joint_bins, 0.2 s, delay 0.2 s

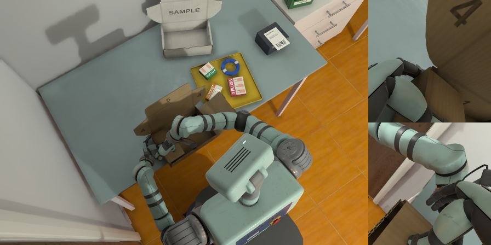R joints 63 11 -44 98 91 -99 17, 402 123 877, -2 0 -100, -2 100 0, 54, tips 13 6 104, 18 73 105, 3 73 105. L joints 13 10 0 115 67 -73 91, 498 108 839, 18 -96 -20, -85 -25 46, 80, tips 13 8 103, 17 -81 106, 3 -89 105. Torso joints 194. Base. Camera 46 227 2256, 30 -17 -94, -55 -84 -2

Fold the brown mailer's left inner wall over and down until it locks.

126 132 121 126 124 140 121 170 128 128 128 128 128 128 128 128 128 128 128 128 128 128 128 128 241 128 128 128 128 128 128 128 128 128 128 128 128 128
